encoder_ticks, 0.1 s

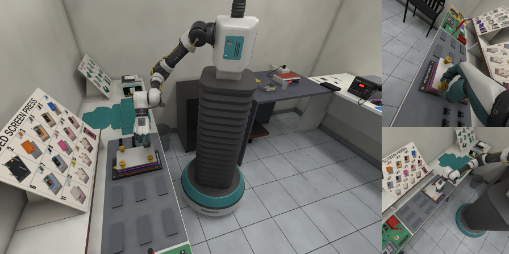R joints -14 45 111 45 -54 -3, 394 -378 87, 1 0 -100, 96 29 1, 20, tips 15 29 125, 24 63 126, 6 65 126, -10 40 66, -22 39 59. Torso joints 445. Base. Camera 1037 -66 702, -79 -11 -60, -16 99 3
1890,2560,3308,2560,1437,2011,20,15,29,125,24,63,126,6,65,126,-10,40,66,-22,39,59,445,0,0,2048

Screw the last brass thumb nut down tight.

1890,2560,3307,2560,1437,2011,3,18,53,116,22,51,122,6,51,120,-10,41,63,-21,39,57,445,0,0,2048
